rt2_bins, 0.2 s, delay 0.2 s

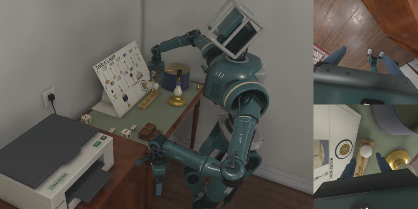R 288 -701 845, -1 0 -100, -100 6 1, 59. L 419 302 880, 0 1 -100, 0 -100 -1, 110. Base. Camera 586 1262 1885, -13 -83 -54, -99 13 4

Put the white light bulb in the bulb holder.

0 128 128 126 128 128 128 118 128 128 128 128 128 128 0 128 128 128
